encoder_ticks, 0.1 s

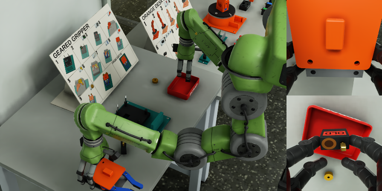R joints 15 -11 45 83 110 159 -14, 448 -291 940, 0 1 -100, -33 94 1, 36, tips 18 -25 147, 18 27 147, -18 18 145, -18 -19 145. L joints 20 -13 64 62 119 149 8, 470 335 964, 0 0 -100, 2 100 0, 89, tips 18 54 147, 18 -52 147, -18 -51 147, -18 54 147. Torso joints 785. Base. Camera -109 1068 2130, 36 -65 -67, -88 -48 0
2215,1918,2557,2998,3304,3862,1891,36,18,-25,147,18,27,147,-18,18,145,-18,-19,145,2271,1905,2772,2755,3404,3744,2140,89,18,54,147,18,-52,147,-18,-51,147,-18,54,147,785,0,0,2048

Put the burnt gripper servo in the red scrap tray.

2214,1924,2545,3002,3309,3855,1898,20,18,-14,143,17,11,142,-18,10,142,-18,-10,142,2270,1906,2774,2752,3402,3746,2139,74,18,36,147,18,-25,145,-18,-27,146,-18,28,147,785,0,0,2048
